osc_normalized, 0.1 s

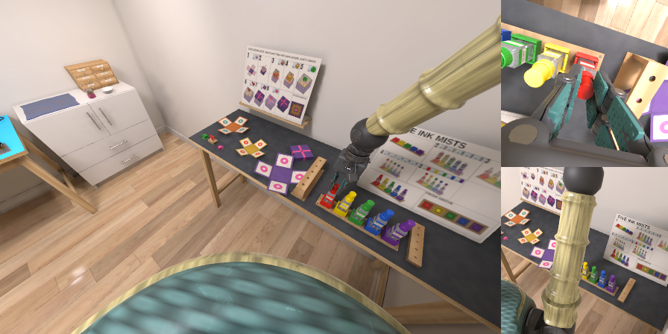R 561 -219 127, 1 0 -100, 45 89 0, 18. Camera 127 17 624, 67 14 -73, 21 -98 0

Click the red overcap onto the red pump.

[0.001, 0.000, 0.031, 0.000, 0.000, 0.000, 0.99]
